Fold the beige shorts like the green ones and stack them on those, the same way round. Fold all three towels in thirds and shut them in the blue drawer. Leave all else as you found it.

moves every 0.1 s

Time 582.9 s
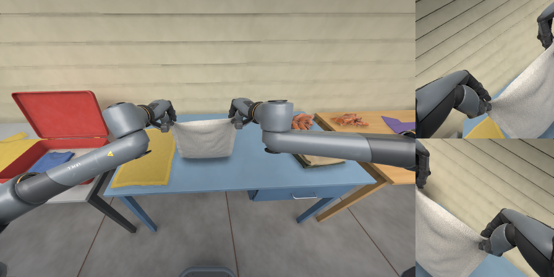C543 R522583369481589541477456587000t515537624i524550625m506550626r487548621e614544282 L461584365513590542487544411000t517462624i524446626m506448627r487453621e381579272 E500543

hold
L500500500
hold
hold
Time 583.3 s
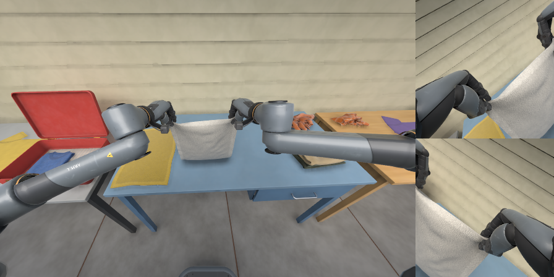C543 R522583369481590540477456587000t515537624i524550625m506550626r487548621e615544281 L461584365513590542487544411000t517462624i524446626m506448627r487453621e381579271 E500543

R500500499
L501499499
hold
L500499499
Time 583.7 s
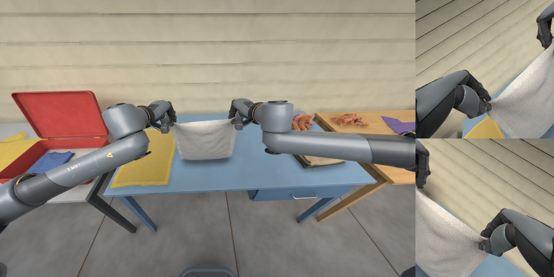C543 R522583369481590540477456587000t515537624i524550625m506550626r487548621e614544281 L461584365513590542487544411000t517462624i524446626m506448627r487453621e381579271 E500543

hold
hold
hold
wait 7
R500505497499500500500 L501505497499500500500e497498497
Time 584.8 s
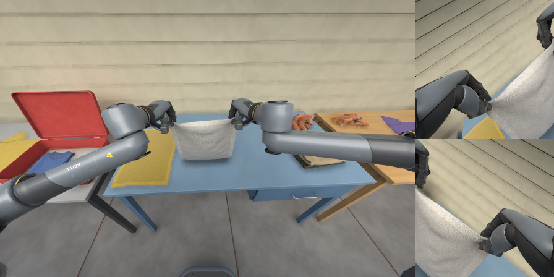C543 R522583369482590540477456587000t515537624i524550625m506550626r487548621e614544281 L461584365513590542487544411000t517462624i524446626m506448627r487453621e381578271 E500543

R500511493 L501511493
R501517488498500499500 L500517488498500500500
R501521485497500499500 L500522485497500500500
R500523484 L501523485497500500500
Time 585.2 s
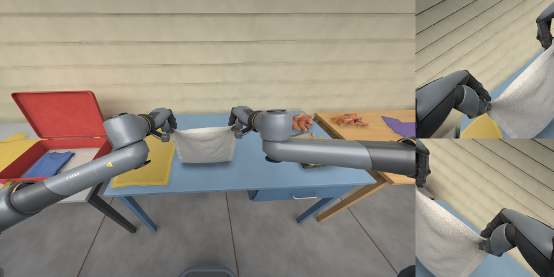C543 R522590364482591538476459588000t515537624i524550625m506550626r487548621e615546280 L461591360513591539487541410000t517462624i524446626m506448627r487453621e380580267 E500543

R500524485498499499500 L501524485497500501500
R501524485497499499500 L501524485497500501500
R501524485496500499500 L501524485496500501500
R501525485495500499500 L501524485495500501500
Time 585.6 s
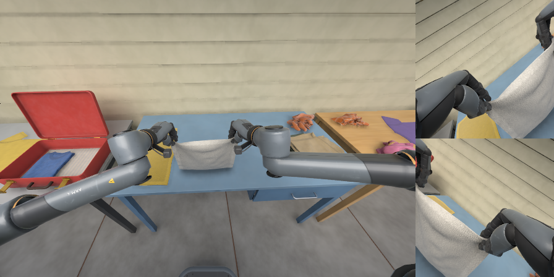C543 R523601357483593534475463590000t515537624i524550625m506550626r487548621e617550278 L462602353512593535486537408000t517463624i524446625m506448627r487453621e379583262 E500543

R500524485494500499500 L501524485494500501500
R500524485494500498500e501502501 L501524486494500501500
R500524485494500498500 L501524486494500501500
R500524486494500498500 L501524486494500501500e499502494
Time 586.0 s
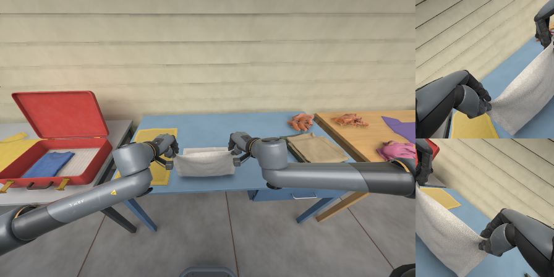C543 R523612351486596526475471592000t515537624i524550625m506550626r487548621e617553279 L462612347511596527486528405000t517463624i524446625m506448627r487453621e379586259 E500543

R501524486494500498500 L501524486494500500500e499502494
R501518488495500499500 L501518489495500500500
R500513491496500499500 L500513492496500501500
R500507496 L500507495
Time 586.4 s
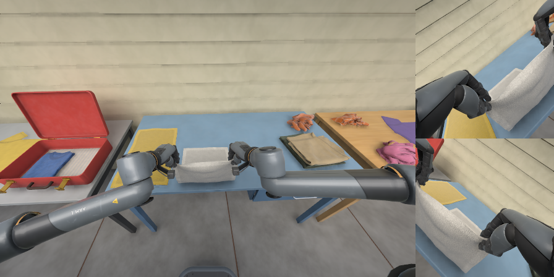C543 R523620345488597519474479594000t515537624i524550625m506550625r487548621e617555279 L462621342510597520486521403000t517463624i524446625m506448627r487453621e379587257 E500543

R500502499
hold
hold
hold
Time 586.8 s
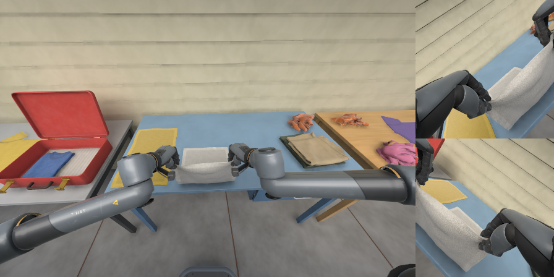C543 R523621345488598518474479594000t515537624i524550625m506550625r487548621e616556279 L462621341510598519486521403000t517463624i524446625m506448627r487453621e379587257 E500543

hold
hold
R500499499
hold
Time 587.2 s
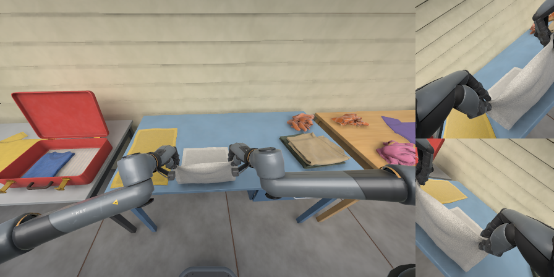C543 R523620345488598518474479594000t515537624i524550625m506550625r487548621e617555279 L462621341510598519486521403000t517463624i524446625m506448627r487453621e379587257 E500543

hold
hold
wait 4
Re501505499
Re502512495
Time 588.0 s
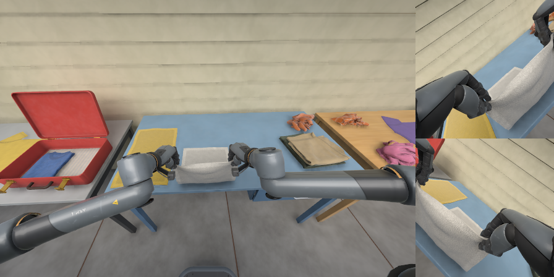C543 R523620345488598518474479594000t515537624i524550625m506550625r487548621e617556279 L462621341510598519486521403000t517463624i524446625m506448627r487453621e379586257 E500543

Re503522492
R500500500e503525491
Re502526491
Re500527491
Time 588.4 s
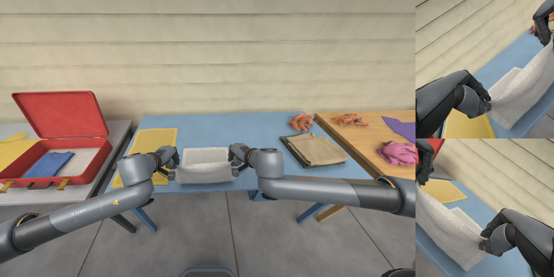C543 R523620345488598518474479594000t515537624i524550625m506550625r487548621e617566275 L462621341510598519486521403000t517463624i524446625m506448627r487453621e379587257 E500543

Re499529490
Re497531489
Re496532488
Re493535487
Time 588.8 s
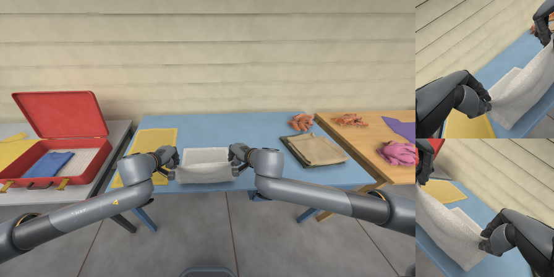C543 R523620345488598518474479594000t515537624i524550625m506550625r487548621e616579271 L462621341510598519486521403000t517463624i524446625m506448627r487453621e379587257 E500543

Re490536487
R500500499500500500500e489534486
R501500495498500500500e493521490 L501500496498500500500
R502500491496500499500 L502500491496500501500
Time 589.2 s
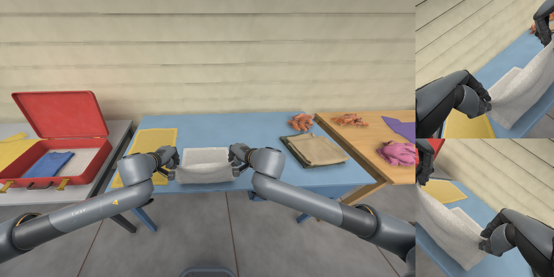C543 R523620344488598517474481595000t515537624i524550625m506550625r487548621e613592265 L463621340510598518486520403000t517463624i524446625m506448627r487453621e379587257 E500543

R502499488495500498500 L502500488495500501500
R503500485494500498500 L505500487494501501500e508518496
R502499484494500498500 L504499486494500501500e531559481
R502499484493500498500 L501499486494499501500e556583470
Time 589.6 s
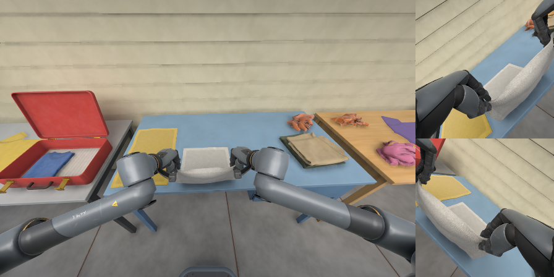C543 R525620338490599509474489596000t515537624i524550625m506550625r487548621e614590265 L465621334509599510485511402000t517463624i524446625m506448627r487453621e385598254 E500543

R501499483493500498500e490522492 L499501485493499502500e569576471
R502500482492500498500e465561478 L501502483491500503500e570556479
R504502480490500498500e442577470 L502503480489500503500e567540485
R504503481490500497500e440561475 L502502480490500502500e554525491
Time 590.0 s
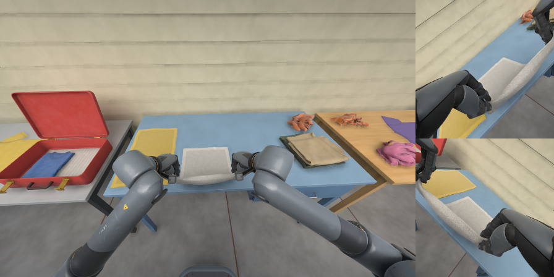C543 R526620329493600496473501596000t515537624i524550625m506550625r487548621e600610257 L465622326507600497485498401000t517463624i524447625m506448627r487453621e413623243 E500543

R502503484492500497500e454537485 L502502484492500502500e536514495
R501502490494500498500e471519493 L502501490494500502500e522507499
R501501496e487508498
R501501499499500499500e496502501 L501500500
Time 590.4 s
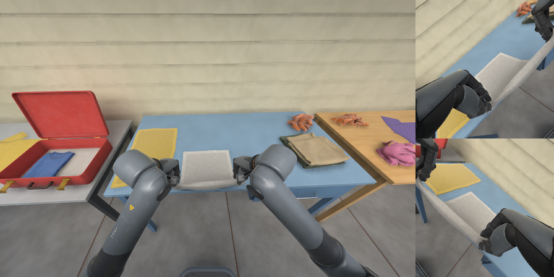C543 R527621325495599488474510596000t515537624i524550625m506549625r487548621e588621252 L466623321506599488485489402000t516463624i524447625m506448626r487453621e424627242 E500543

hold
hold
hold
hold
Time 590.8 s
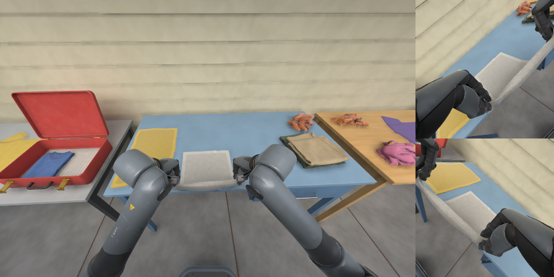C543 R527621324496599488474511596000t515537624i524550625m506549625r487548621e587621252 L466623321505599488485489402000t516463624i524447625m506448626r487453621e424627243 E500543

L499500501
hold
hold
hold
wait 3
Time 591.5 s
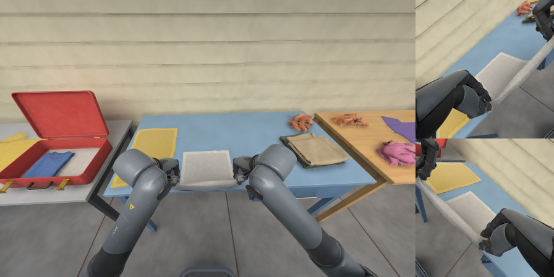C543 R527621324496599488474511596000t515537624i524550625m506549625r487548621e587621252 L466623321505599488485489402000t516463624i524447625m506448626r487453621e424627243 E500543

R500504501499500500500 L500505501499500500500
R500510503497500499500 L501510503497500500500
R500516506495500498500 L501516506495500501500
R501519509494500498500 L501520509494500501500
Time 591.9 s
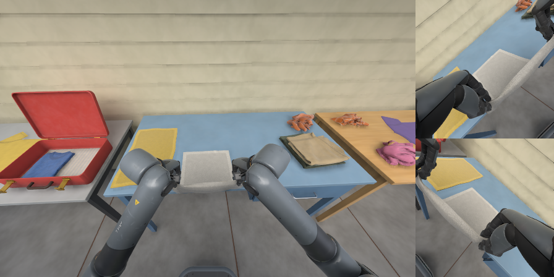C543 R527626326498598483474516595000t515537624i524550625m506549625r487548621e587621253 L466628323505598483485484402000t516463624i524447625m506448626r487453621e425627243 E500543

R501520511493500499500 L501521511493500501500
R501520511493500499500 L501520512493500501500
R500520512494500498500 L501519513494500501500
R499519514494500498500 L500518514494500501500
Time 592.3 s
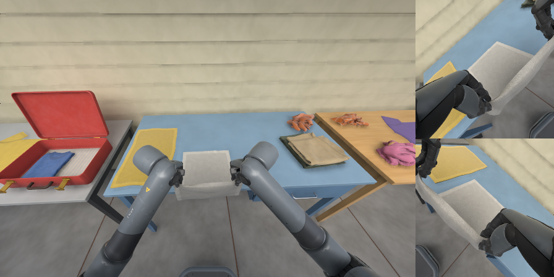C543 R527635331500596473475527593000t515537624i524550625m506549625r487548621e585621257 L466637328503596473485474405000t516463624i524447625m506448626r487453621e426627247 E500543

R499517516494500499500 L499517515494500501500
R500516517495500499500 L499516517495500501500
R500515517495500498500 L500516518495500501500
R499515517495500498500 L500515518495500501500
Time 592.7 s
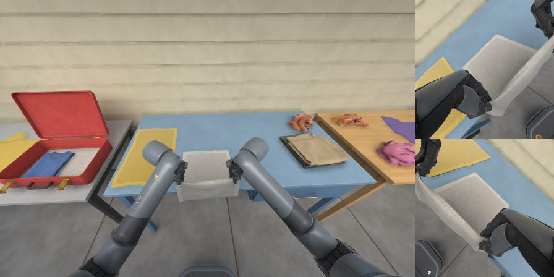C543 R527642338503593464475535590000t515537624i524550625m506549625r487548621e582620264 L466644335502593464486465407000t516463624i524447625m506448626r487453621e427626254 E500543

R499516517495500499500 L499515518495500501500
R499516517495500499500 L499516518495499501500
R499516516496500499500 L500517517495500501500
R500516516496500499500 L499517516496500501500
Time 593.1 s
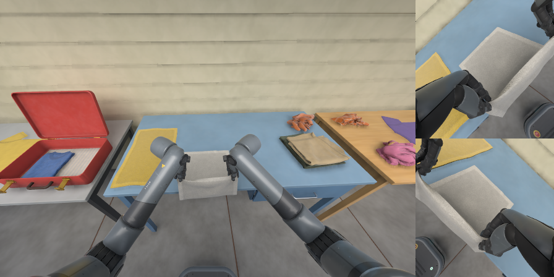C543 R526649345504590457476542587000t515537624i524550625m506549625r487548621e579618271 L466651342501590457486457411000t516463624i524447625m506448626r487453621e429624262 E500543

R500517515496500499500 L499517515496500501500
R499518515497500499500 L499517515496500501500
R499518515497500499500 L499517515497500501500
R499517515497500499500 L499517515497500500500
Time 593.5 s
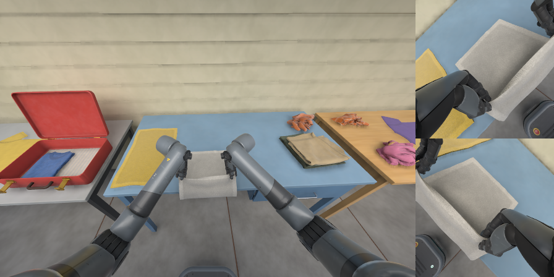C543 R526657352506587452477548585000t515537624i524550625m506549625r487548621e575616277 L465658349500587451487452413000t516463624i524447625m506448626r487453621e431622268 E500543

R499517515497500499500 L500517515497500500500
R499516514 L500516515
R500513512 L499513513
R500508509 L499509509
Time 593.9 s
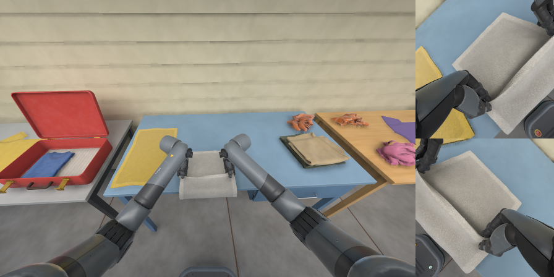C543 R526663358506586450477550583000t515537624i524550625m506549625r487548621e571614282 L465665355500586449487450415000t516463624i524447625m506448626r487453621e432620274 E500543

R500504504
R500501501500500500500 L500501500
hold
hold
